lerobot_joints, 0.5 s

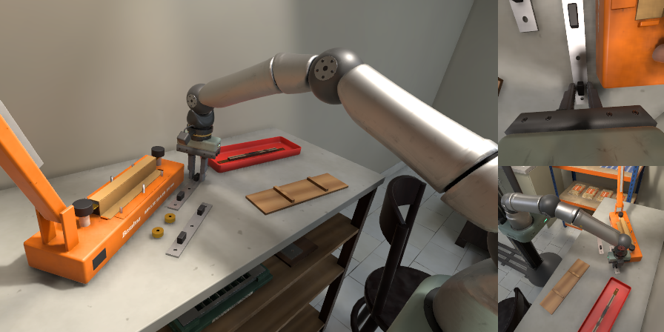R joints 10 67 22 54 -22 63 -112, 733 -5 19, -1 0 -100, 85 52 0, 22. Torso joints 546. Base. Camera 107 484 465, 59 -67 -45, -70 -71 13
{"j1.pos": 9.9, "j2.pos": 66.7, "j3.pos": 22.0, "j4.pos": 53.6, "j5.pos": -22.5, "j6.pos": 63.5, "j7.pos": -111.7, "grip.pos": 20, "t1.pos": 546.2, "forward.pos": 0.0, "left.pos": 0.0, "turn_left.pos": 0.0}

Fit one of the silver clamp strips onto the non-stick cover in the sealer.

{"j1.pos": 10.0, "j2.pos": 66.7, "j3.pos": 22.0, "j4.pos": 53.7, "j5.pos": -22.5, "j6.pos": 63.4, "j7.pos": -111.7, "grip.pos": 0, "t1.pos": 546.2, "forward.pos": -0.2, "left.pos": 0.0, "turn_left.pos": 0.0}
